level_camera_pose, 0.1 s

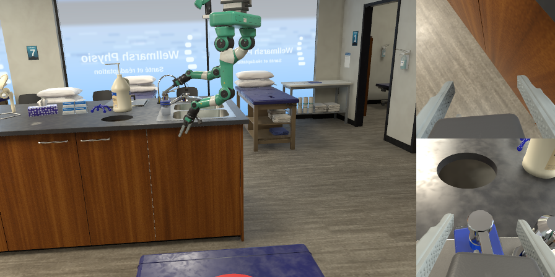R -353 347 2715, -84 53 5, 6 0 100, 80. L -195 594 2310, -43 88 21, 44 0 90, 80. Base. Camera 793, -1 27 96, 100 4 0
R412587929416553505506500600080 L451649828457588521544500590080 B500500500

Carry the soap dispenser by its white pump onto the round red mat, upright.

R410588929417556505506500600080
